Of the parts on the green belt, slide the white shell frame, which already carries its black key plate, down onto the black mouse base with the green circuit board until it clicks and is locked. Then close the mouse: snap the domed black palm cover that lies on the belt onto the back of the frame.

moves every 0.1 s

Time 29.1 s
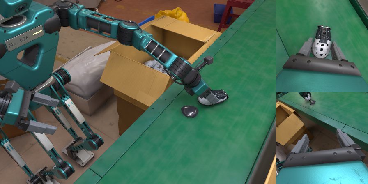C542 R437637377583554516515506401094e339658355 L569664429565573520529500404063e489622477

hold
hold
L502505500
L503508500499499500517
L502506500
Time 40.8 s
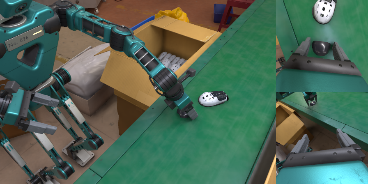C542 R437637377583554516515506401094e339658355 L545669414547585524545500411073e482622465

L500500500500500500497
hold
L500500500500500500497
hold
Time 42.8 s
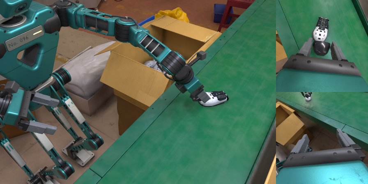C542 R437637377583554516515506401094e339658355 L559655423559578523536500407063e487616472

L528500518502504495500
L523501515502504496500
L518500511501503496500
L511500507
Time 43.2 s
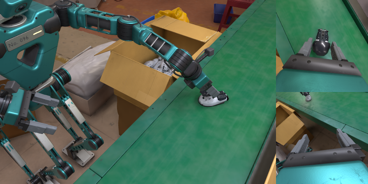C542 R437637377583554516515506401094e339658355 L568655429564574521531500405063e489617476

L503500502500501499500
hold
hold
L500509499
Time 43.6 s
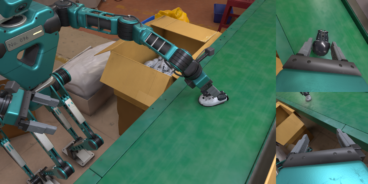C542 R437637377583554516515506401094e339658355 L568656429565573521531500405063e489617477

L499517499
L499519499
L500515499500501500500
L500512499
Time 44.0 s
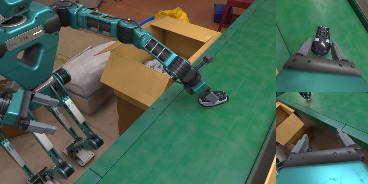C542 R437637377583554516515506401094e339658355 L568663428565573520530500405065e489620476

L500509501500500500511
hold
L500502500
hold
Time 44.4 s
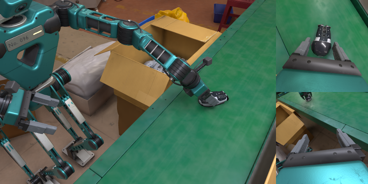C542 R437637377583554516515506401094e339658355 L568665429565573521530500405076e488621476

hold
hold
L500492500
L500485500500500500460
L497483499500500500460
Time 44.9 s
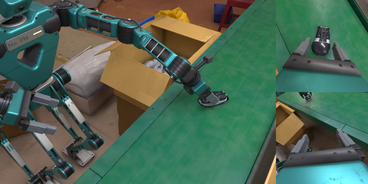C542 R437637377583554516515506401094e339658355 L568662429565573520530500405076e489620477

L494486498500500501460
L495492498
L498498499500500500460
L500502500500500500460
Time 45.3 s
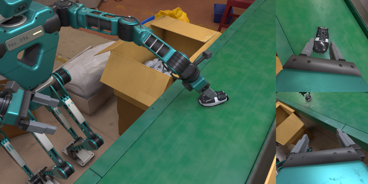C542 R437637377583554516515506401094e339658355 L566658428565574520530500405052e489618477

L500504500500500500468
L500505500
L500506500
L500507500
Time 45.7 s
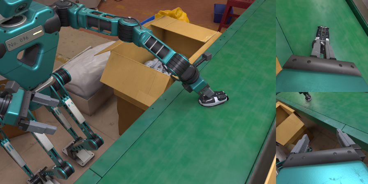C542 R437637377583554516515506401094e339658355 L566660428565574520530500405016e489619478

L500508500
L500510500
L500514500
L500516500
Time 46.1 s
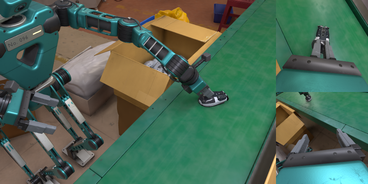C542 R436637377583554516515506401094e339658355 L566660428566573520530499405016e489620477

L500519500
hold
L500517500
L500511500
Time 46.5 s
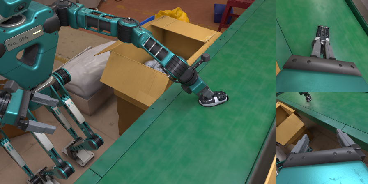C542 R436637377583554516515506401094e339658355 L566661428566572521530499405016e489620477

L500504500500500503540
L500498500500500502540
L501494501500500501540
L505494503500500500540
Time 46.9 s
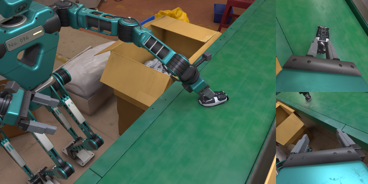C542 R437637377583554516515506401094e339658355 L567659428565573521530500405035e489619477

L509498504500500500540
L506503502500500500537
L502505500
L500508499
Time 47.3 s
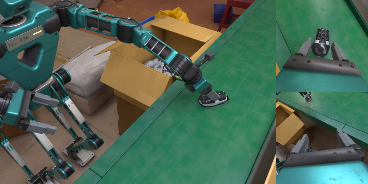C542 R437637377583554516515506401094e339658355 L569660429565573521530500405071e489619476

L500511500
L500511500
L500509500
L500505500
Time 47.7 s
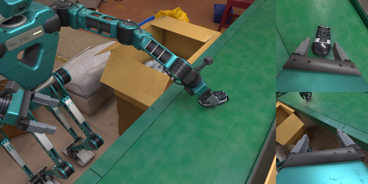C542 R437637377583554516515506401094e339658355 L569665429565573521530500405076e488621476

L500502500
L500500500
hold
L500500500500500501497
hold
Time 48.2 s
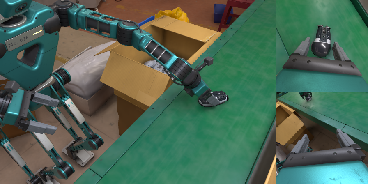C542 R437637377583554516515506401094e339658355 L569665429564574521530501405073e488621475

hold
L500500500499500500497
hold
L500500500500500500497
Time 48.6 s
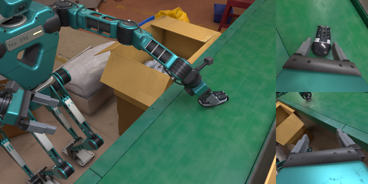C542 R437637377583554516515506401094e339658355 L569665429564574520530500405068e488621476

L500500500
L500500500500500500497
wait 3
L500498500
L500496500
L500494500
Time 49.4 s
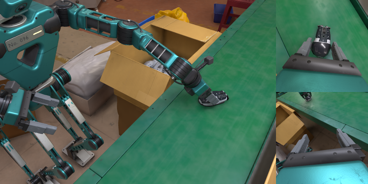C542 R437637377583554516515506401094e339658355 L569664429564574520530500405068e488621476

L500495500
L500497500
hold
hold
